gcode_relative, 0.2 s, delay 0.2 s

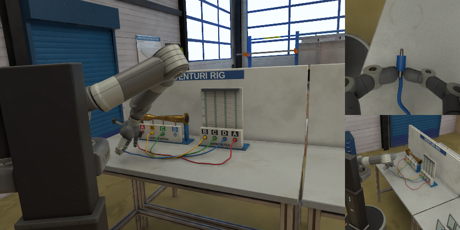R 454 -95 51, 18 44 -88, 96 -29 6, 7, tips 0 -19 158, 30 108 169, 0 11 161, -30 115 165. Base. Camera -824 -316 479, 98 -4 -20, -5 -100 -6

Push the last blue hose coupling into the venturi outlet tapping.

G91 G1 X9.8 Y-18.1 Z8.2 A0.3 B0.4 C-8.1 S0.0
M100 (thumb) 0.0 1.0 -1.0
M100 (index) 0.0 -0.3 0.2
M100 (middle) 0.0 -1.0 -1.0
